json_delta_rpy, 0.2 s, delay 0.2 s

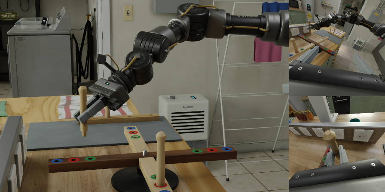R 829 -154 1071, 82 24 -52, 28 -96 0, 15. L 423 188 1199, 23 -94 -24, -97 -25 4, 110. Camera 1012 909 1389, -30 -92 -24, -95 31 0

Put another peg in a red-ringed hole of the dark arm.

{"right": {"position": {"x": 9.7, "y": 17.2, "z": -12.9}, "rotation": {"roll": -0.1, "pitch": -0.1, "yaw": 1.3}, "grip": 0.00}}
